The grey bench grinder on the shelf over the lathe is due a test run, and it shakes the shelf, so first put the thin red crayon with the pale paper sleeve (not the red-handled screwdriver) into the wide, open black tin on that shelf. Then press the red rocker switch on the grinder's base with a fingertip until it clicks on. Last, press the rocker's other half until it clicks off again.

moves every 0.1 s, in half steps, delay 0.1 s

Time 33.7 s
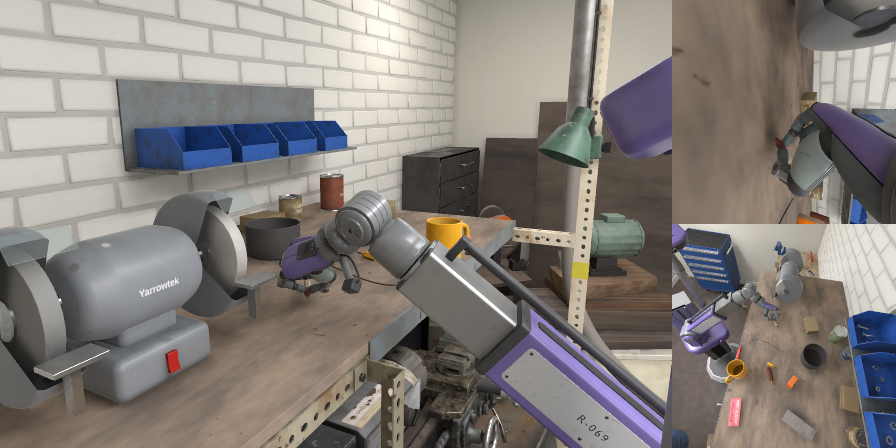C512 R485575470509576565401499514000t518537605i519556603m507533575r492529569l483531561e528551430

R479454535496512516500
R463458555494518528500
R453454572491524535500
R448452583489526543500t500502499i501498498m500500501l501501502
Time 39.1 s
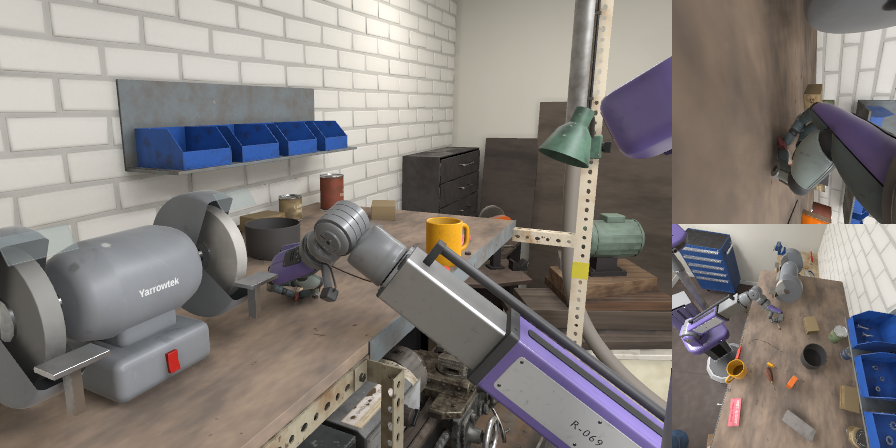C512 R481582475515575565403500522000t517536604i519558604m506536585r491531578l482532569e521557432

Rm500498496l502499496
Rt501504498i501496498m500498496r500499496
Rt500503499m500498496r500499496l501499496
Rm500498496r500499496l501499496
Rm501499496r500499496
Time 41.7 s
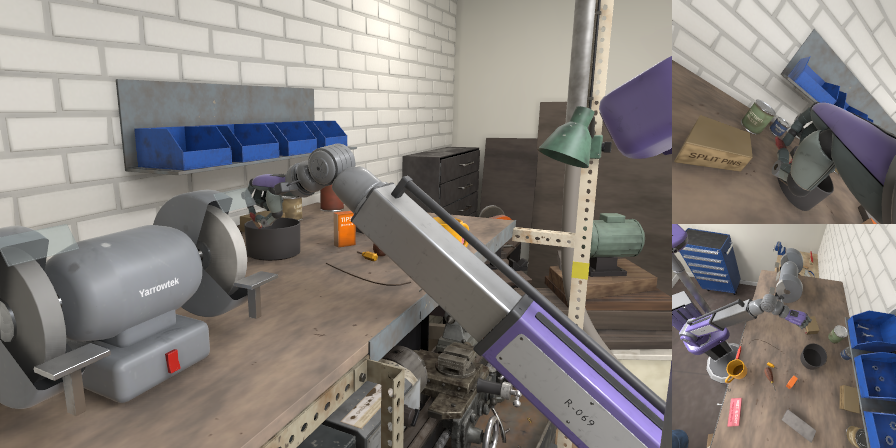C512 R457552509459587526437452561000t517537604i520556603m507533574r492529567l483531560e515537470

R510470591469520538500
R517484593467522533500
R525496596464522529500i500497499r500500499
R530506594465522526500t501503498i500498499m500500502r500500501l501501503
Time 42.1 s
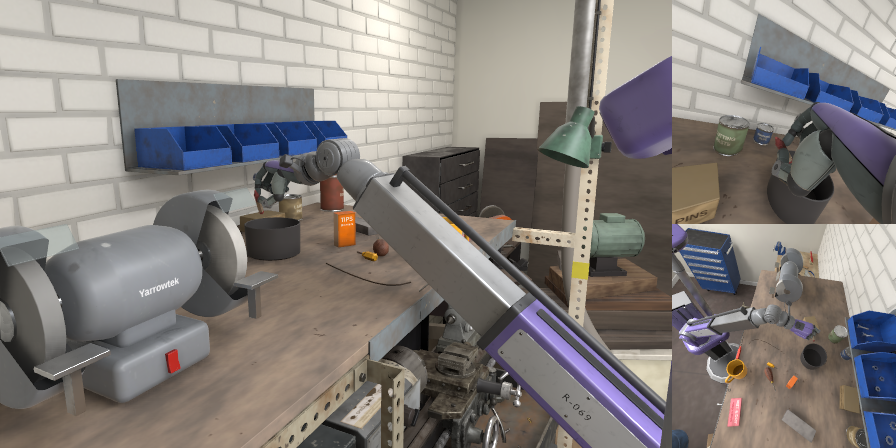C512 R457546527441579515459454579000t517537604i520556603m507533574r492529566l483530559e517535486

R531512584468520523500m500500503r500500502
R526512563475516516500m500500503l501501504
R519506541483510511500m500501503r500500501
R511500521492506505500
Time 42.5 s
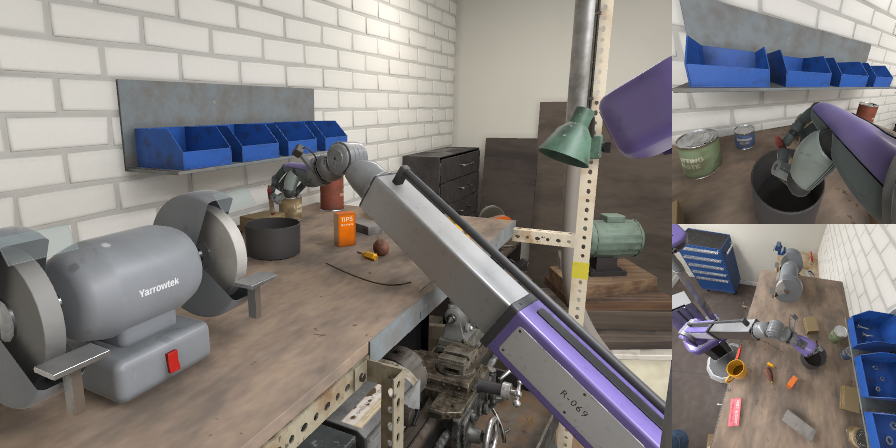C512 R461548543431572506476469592000t518537604i519556604m507533576r492529569l483531561e520537501

hold
hold
hold
hold
hold
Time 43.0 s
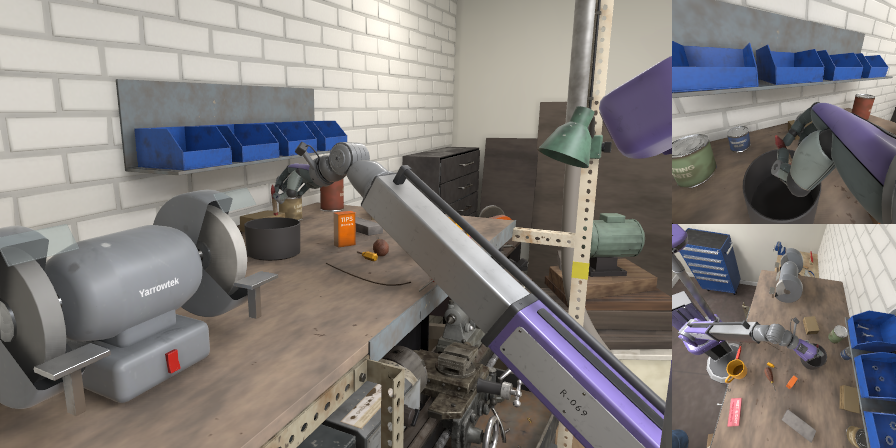C512 R462549546429570505479472594000t518537604i519556604m507534578r492529570l483531562e521537503

R504496495
hold
R504496495
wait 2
R500510500499502497500
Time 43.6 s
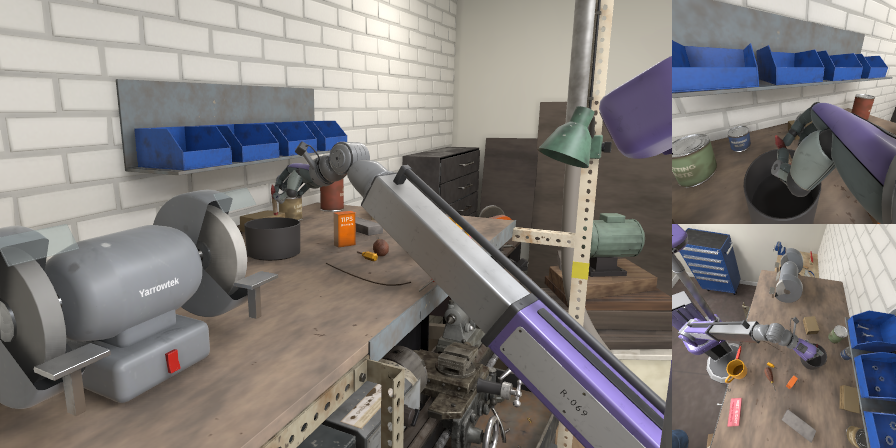C512 R462548546429570506479472594000t518537604i519556604m507534578r492529570l483531562e521537503

R496526501495504496500
R491538501494506494500
R489540502492508493500
R489540502493508491500
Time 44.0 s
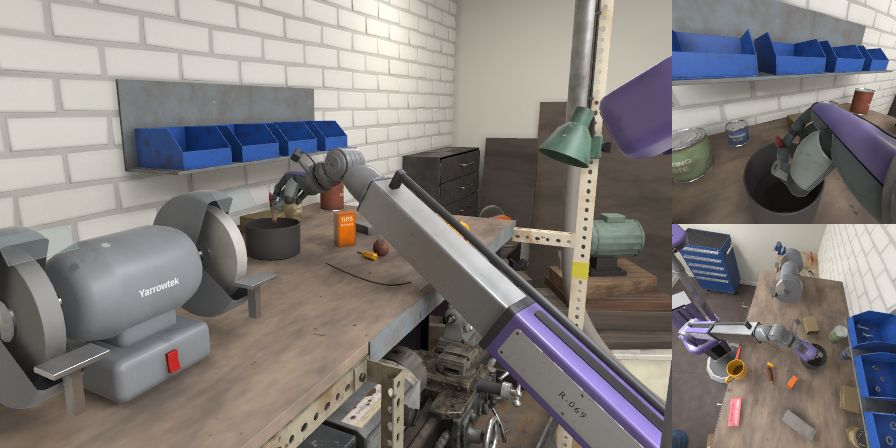C512 R460555546432573505482476595000t518537604i519556604m507534578r492529570l483531562e517541503

R491536501492506493500
R493532502494506494500
R494530500496506494500
R494528500496506494500
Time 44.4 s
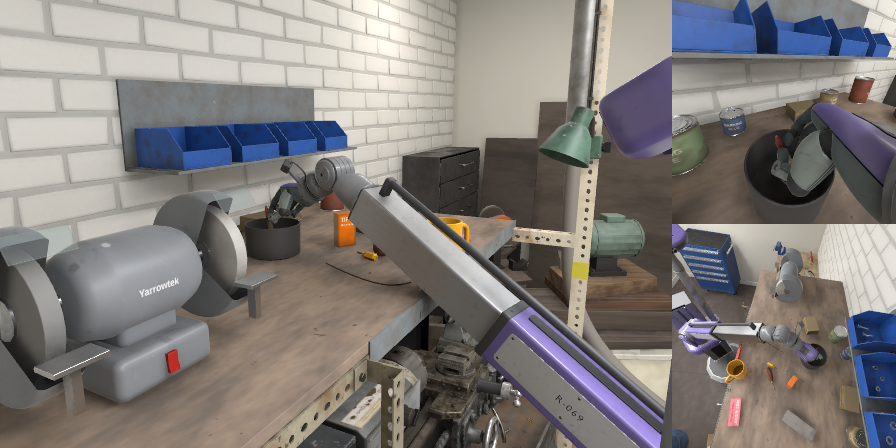C512 R458563547436577505485481597000t518537604i519556604m507534578r492529570l483531562e513544503

R496522499496504494500
R500512500
R503502499
hold
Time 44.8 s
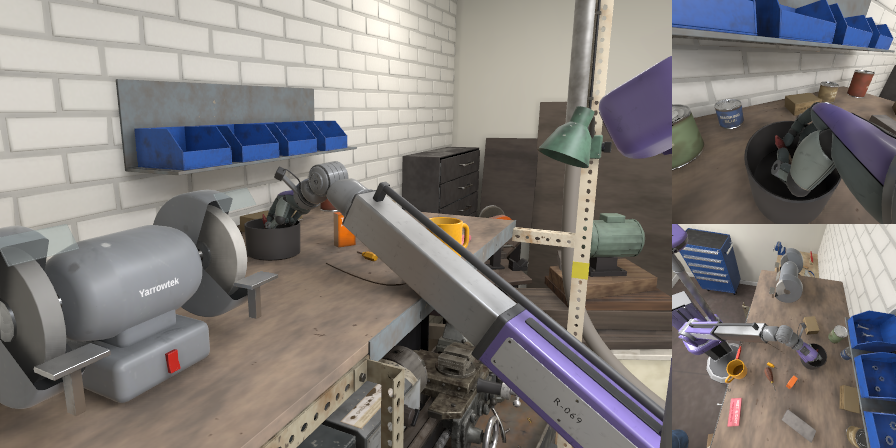C512 R457566547438578505486483598000t518537604i519556604m507534578r492529570l483531562e511546503

hold
Rt500501499i500499499r499500500l500500501
Rt499500500i500500501r500500501l499500500
Rt500499500i500501500r500500499l501500500
Ri500501500r500500499l501500500
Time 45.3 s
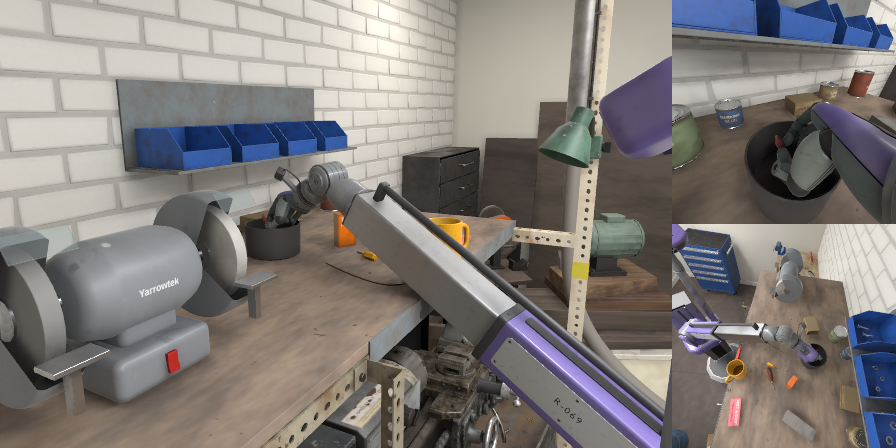C512 R457566547438578505486483598000t518537604i519557604m507534578r492529570l482531562e511546503

Rt501498500i500501500
Rt500496500i499504501m500501503r500501503l500500502
Rt500493500i499507501l500501506
Rt500495500m499501503r499502504
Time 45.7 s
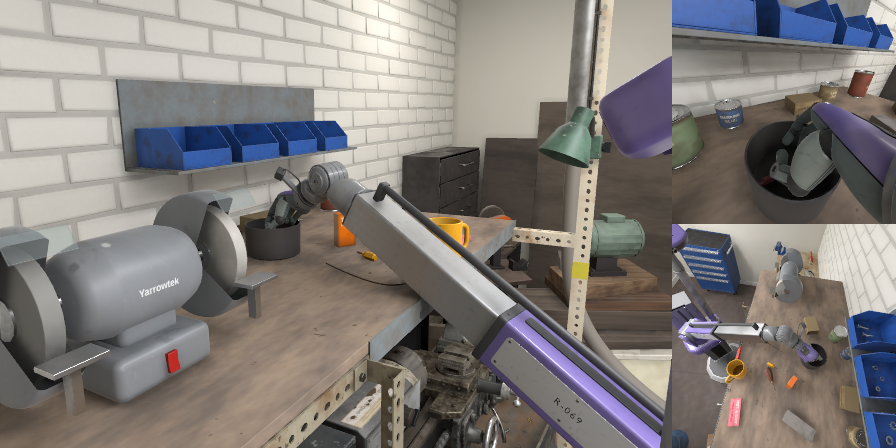C512 R457566547438578505486483598000t518534604i519560604m507534579r492530571l482531563e511546503

Rt500498500m499501503r499501503l500501506
Rm499501503r499501503
R505490498501498503500m500501503
R510476497502496505500m500501503r500500502
R514462497506494506500
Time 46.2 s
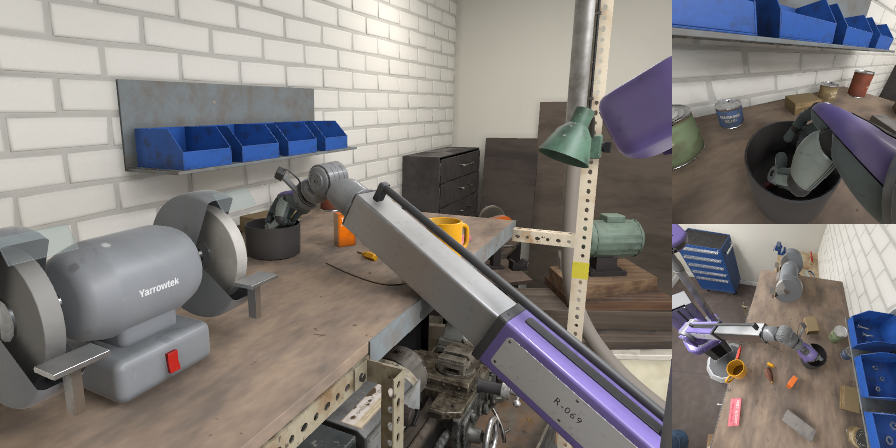C512 R457565547437578504486483597005t518530604i518565605m506536584r491532577l482532570e512545503

R518452496508494507500m500501502
R519446494509492510500m500500502
R522442493509492512500
R521444495509492512500
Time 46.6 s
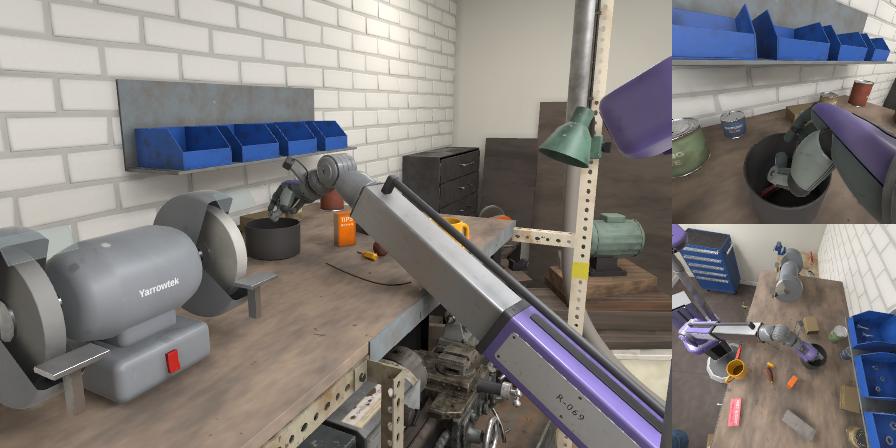C512 R460556546433574505482477596005t518530604i518565605m506536586r491532578l482532570e518540503

R518452496507492509500
R512470496506494506500
R506484496503498503500
R503494497
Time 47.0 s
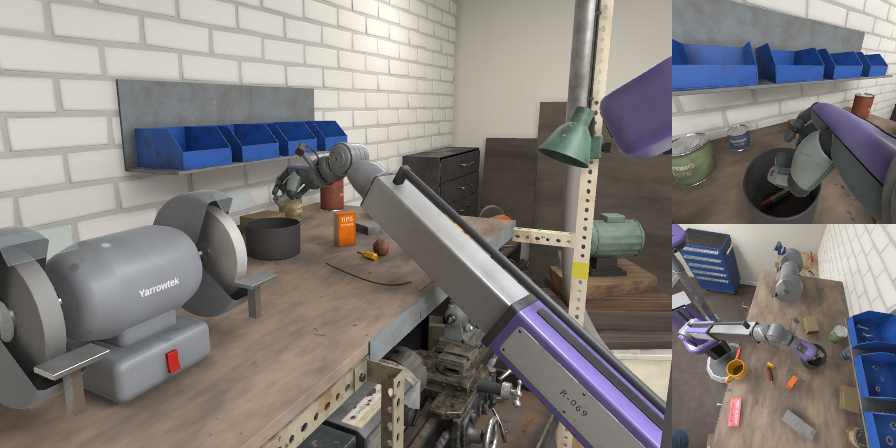C512 R462548546429570505479472594005t518530604i518565605m506536587r491532578l482532570e521537503

hold
R504498499
hold
hold
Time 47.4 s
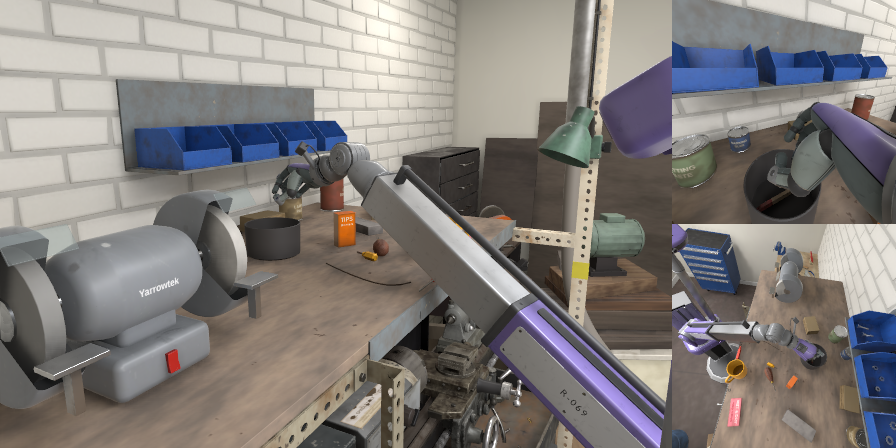C512 R462548546429570506479471594005t518530604i518565605m506536587r491532578l482532570e521537503

Rt503502501i499504502m500501501
Rt523512503i498522508m499510516r499502504l500501502
Rt541530496i500544507m497548536r496523530l497508515
Rt543546484i507560493m496586526r491570537l487535532
Rt524554472i508548485m498599494r493593517l478571520
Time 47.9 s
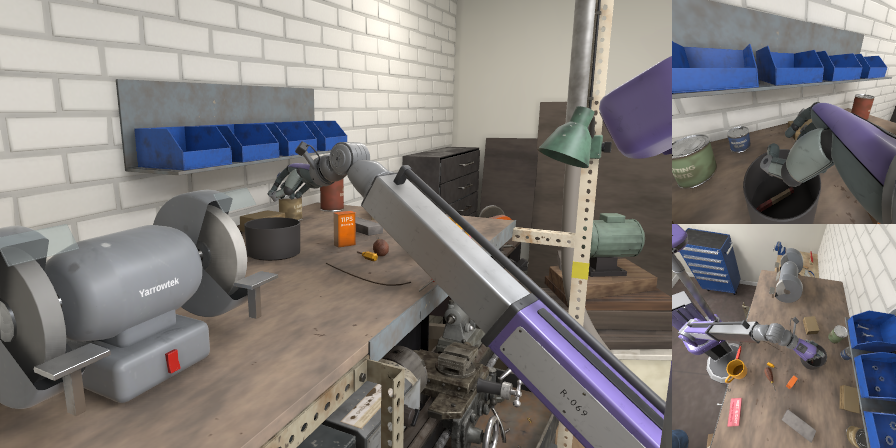C512 R462548546429570506479472594016t550548606i517596614m502562616r489542598l480536579e521537503

Rt499547471i508528484m503569477r495585486l481576497
Rt488531479i504512491m502527483l489550484
Rt491513491i501501500m502503497r500517487l498519488
Rt496496503i495480516m500480514r500498502l500503498
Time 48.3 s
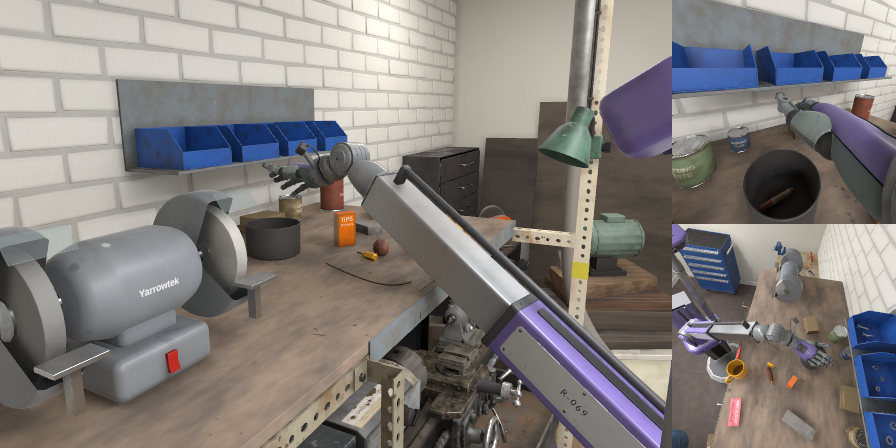C512 R462548546429570506479472594024t560602574i526636597m504645603r483637597l460614588e521537503

Rt494479513i492449526m499438519r502463521l501488509
Rt484464513i493426519m501409499r505415511l509448514
Rt472455503i497439507m502416472r507407484l517426495
Rt472464494i500461497m501453470r507432463l518434475
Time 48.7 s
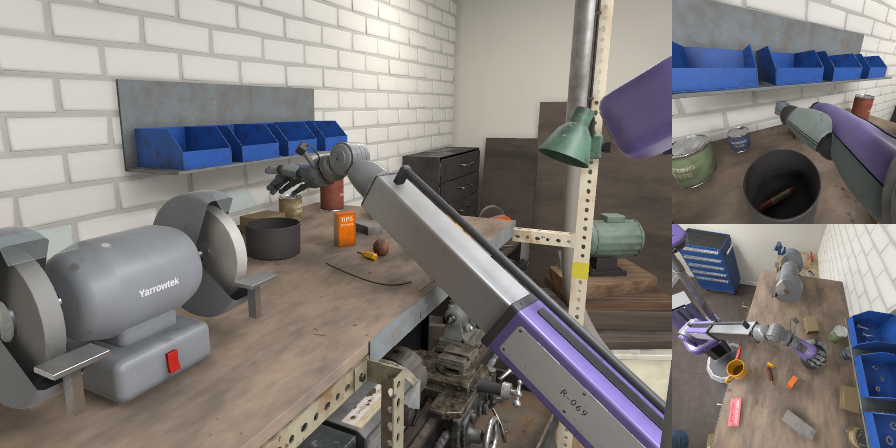C512 R462548546429570506479472594000t547578587i517576623m505569618r485578618l464583602e521537503

Rt482476496l516466470
Rt490488498m501495492r502492485l507492485
Rt496497498i501496499m501497493r501498494l501498493
R504498489501498498500t498498499
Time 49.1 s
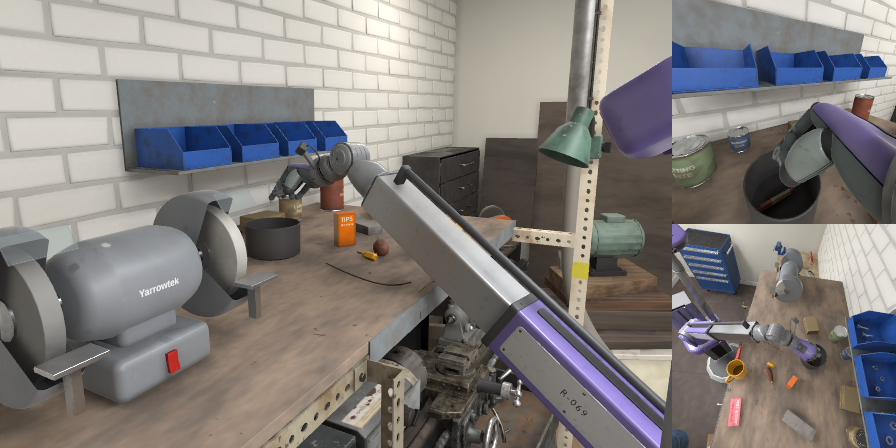C512 R462548546429570506479472594000t524546583i517552620m506538591r491532581l480533573e521537503

R505500470502494494500t499499498m500499497
R505504444503488491500t499499498
R509508418503482486500t499500498
R511512400504476482500
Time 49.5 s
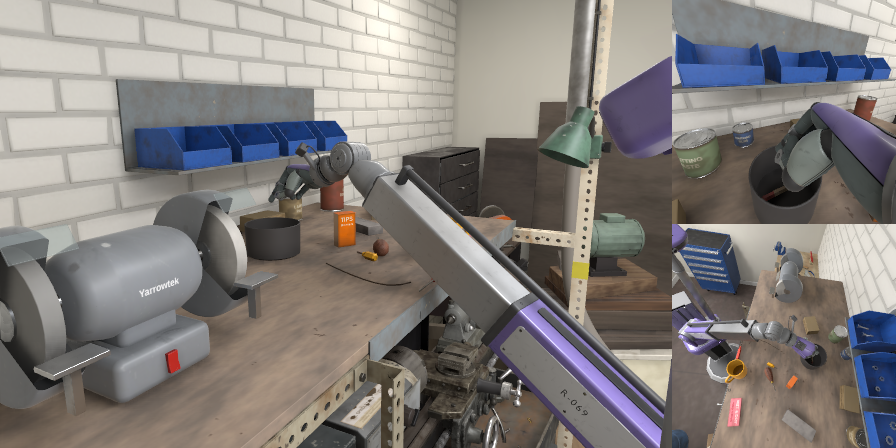C512 R462549541431572504475471592000t522545581i518550619m506537587r492531578l480532571e522537499

R514514390505474481500t499500499
R516516387505472481500
R521516384505470481500
R523518385505468481500
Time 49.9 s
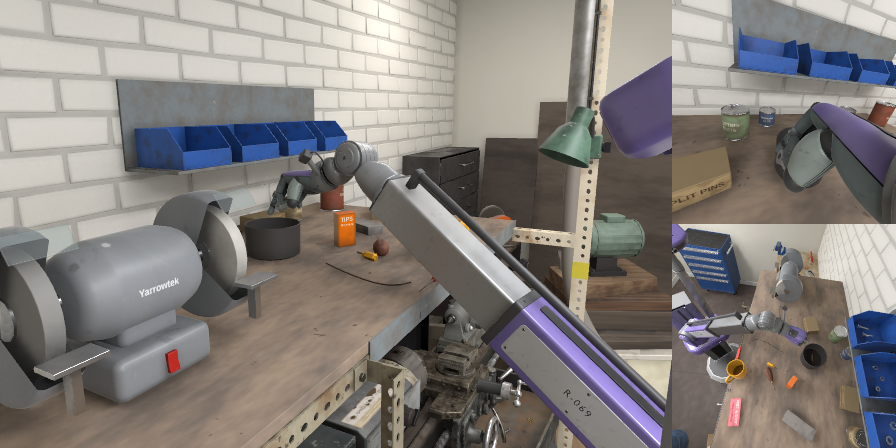C512 R465553517442581495454472584000t521545580i518550619m506537586r492531578l480532571e526537483

R525518384507468481500
R529518385509466482500
R531518386509466482500
R535518387509464482500
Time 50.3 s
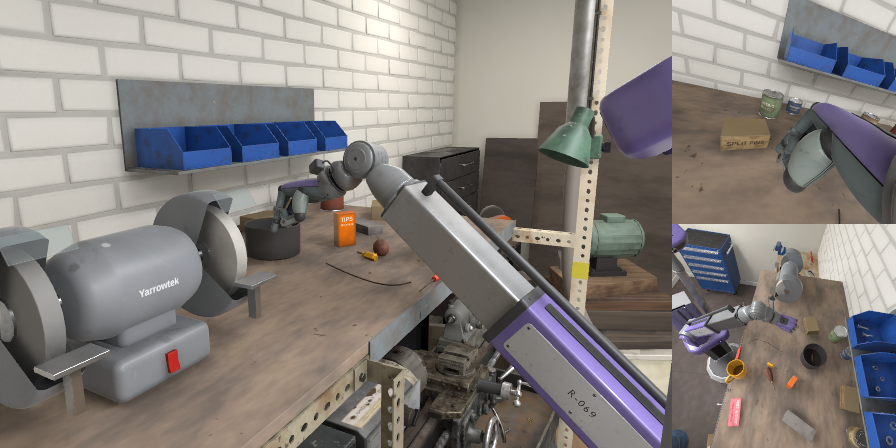C512 R470557494454588489434475571000t521545580i518550619m506537586r492531578l480532571e530537469

R535518387511462483500
R538520390512462483500
R540520389512460485500
R544522390512458485500
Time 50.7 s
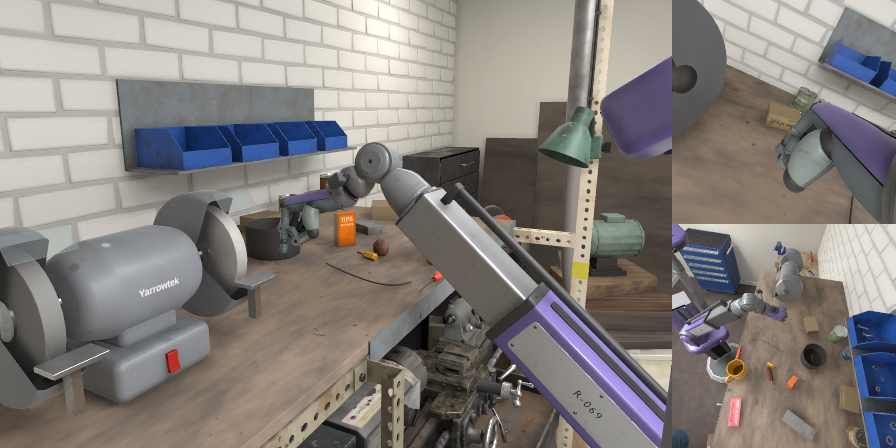C512 R477562472468594487416478550000t521545580i518550619m506537586r492531578l480532571e535538456

R546524391514456486500
R546524391516454486500
R548522392517452489500
R547522394520450492500
